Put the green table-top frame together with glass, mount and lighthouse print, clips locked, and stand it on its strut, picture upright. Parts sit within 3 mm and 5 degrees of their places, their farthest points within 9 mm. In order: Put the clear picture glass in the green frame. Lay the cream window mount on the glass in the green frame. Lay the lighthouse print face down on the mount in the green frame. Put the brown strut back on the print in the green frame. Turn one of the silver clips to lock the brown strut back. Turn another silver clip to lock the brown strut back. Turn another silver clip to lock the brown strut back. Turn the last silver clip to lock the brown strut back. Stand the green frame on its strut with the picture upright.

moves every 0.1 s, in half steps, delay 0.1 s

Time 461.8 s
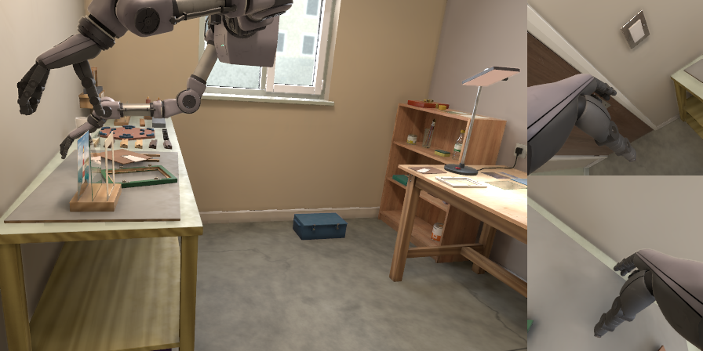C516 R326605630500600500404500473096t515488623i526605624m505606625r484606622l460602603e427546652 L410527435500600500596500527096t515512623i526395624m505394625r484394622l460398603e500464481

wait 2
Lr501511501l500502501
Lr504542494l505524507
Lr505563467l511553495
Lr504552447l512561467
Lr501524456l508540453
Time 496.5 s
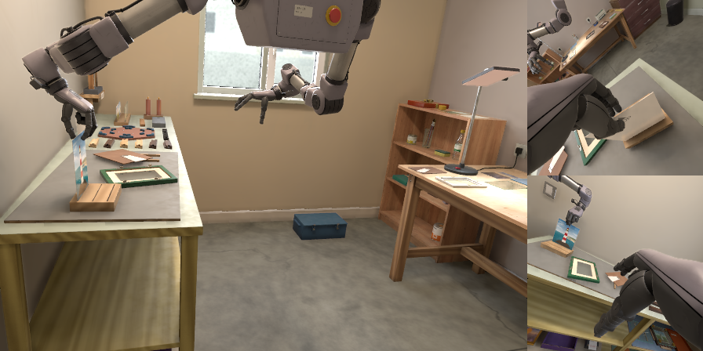C516 R490556661460589479410458493096t515488623i526605624m505606625r484606622l460602603e559529602 L365565545496600499402496479014t515468624i522439625m505438625r489460566l473463560e398502488

Li499506500m500505500
Lt500496500i499506500m500505500
Lt500496500i499506500m500505500
Lt500496500m500505500
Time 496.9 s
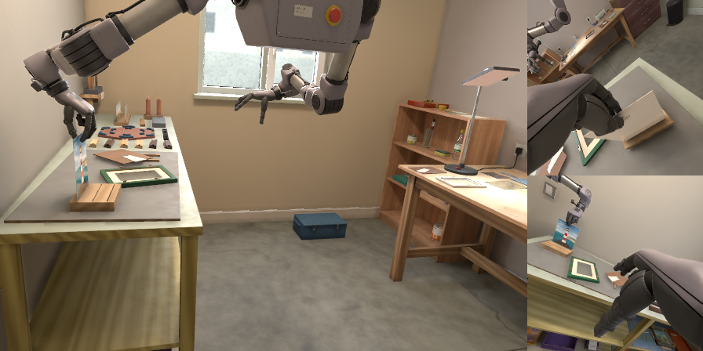C516 R490556661460589479410458493096t515488623i526605624m505606625r484606622l460602603e559529602 L366566545496600499402496479003t515463624i521445626m505444625r489460566l473463560e398503488

L500498500
L500488500t501489496i499507497m500504497r500500499l500500499
L500474500t503478490i499513494m500509494r500500497l500500497
L500456506t504470485i499517492m500513492
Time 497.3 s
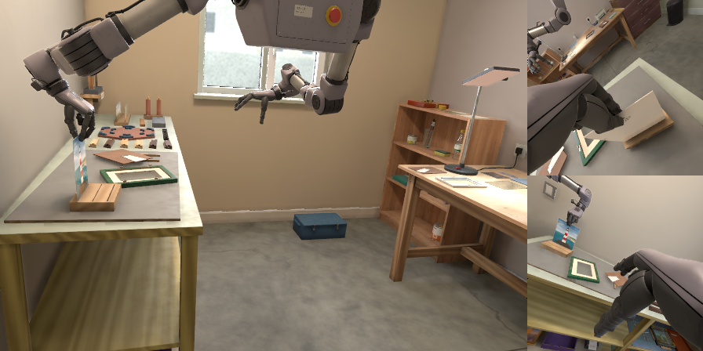C516 R490556661460589479410458493096t515488623i526605624m505606625r484606622l460602603e559529602 L366565545496600499402496479000t515461625i521448626m505448625r489460566l473463560e398502488

L504446516499498499500m500512493r500500497
L512460544499486499500i499517492m500513493r500500497l500500498
L521480571499470501500r500500497l500500498
L524496574497454503500i499518492r500500497l500500498
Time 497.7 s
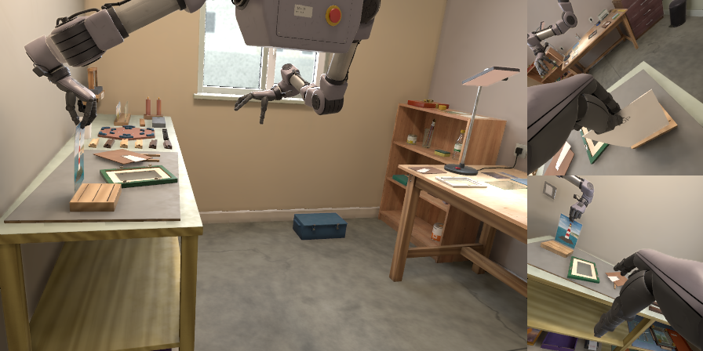C516 R490556661460589479410458493096t515488623i526605624m505606625r484606622l460602603e560529602 L366556549496600498403495475000t515459624i521449626m505449624r489460562l473463557e395498487

L517500561496440504500r500499497l500500498
L513504548497436506500
L512506547497434506500m500512493r500499498l500499498
L513506548498434504500
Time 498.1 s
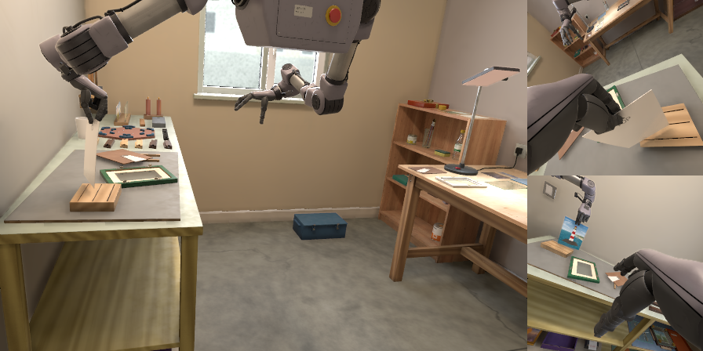C516 R490556661460589479410458493096t515488623i526605624m505606625r484606622l460602603e559529602 L370555563494600493420492441000t515459624i521449626m505449624r488459559l473463554e397501488

L513504548498434504500r500499498l500499498
L513504546496434504500
L513504546496434504500
L512506547496434504500r500499499l500499499
